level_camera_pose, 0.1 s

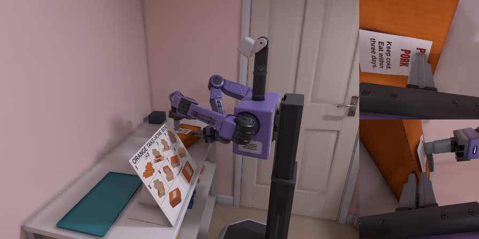R 84 584 1344, -74 17 65, -13 -99 11, 8. L -43 578 1424, -3 100 2, -85 -4 53, 0. Base. Camera 671, -1 34 94, 100 4 0
R521646586426517565487401511008 L489645606497600502415496553000 B500500500

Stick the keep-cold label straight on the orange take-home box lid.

R520650586427517566487401511009 L489646606497600501415497553000
